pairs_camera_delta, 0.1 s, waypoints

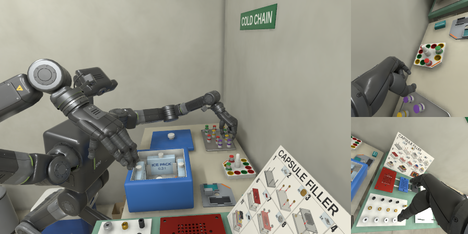R -152 96 519, 6 93 36, 96 5 -27, 96, tips 15 -12 123, 21 106 124, 4 106 125, -13 107 122, -28 104 102. L 273 106 1116, 7 93 36, -75 -19 63, 18, tips 15 -24 124, 15 -70 125, 6 -43 74, -10 -40 66, -21 -39 59. Base. Camera 628, -6 -93 -36

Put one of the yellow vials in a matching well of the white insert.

R: position x=+0 y=-1 z=+0 rotation rx=+0.0 ry=+0.0 rz=-0.1 thumb thumb_x=+0 thumb_y=+0 thumb_z=+0 | L: position x=+23 y=-33 z=+107 rotation rx=-1.9 ry=-25.5 rz=-9.7 grip=-1 thumb thumb_x=+0 thumb_y=+0 thumb_z=+0 index index_x=+0 index_y=+0 index_z=+0 middle middle_x=+0 middle_y=+0 middle_z=+0 little little_x=+0 little_y=+0 little_z=-1 | base forward=+0 left=+0 turn_left=+0.0
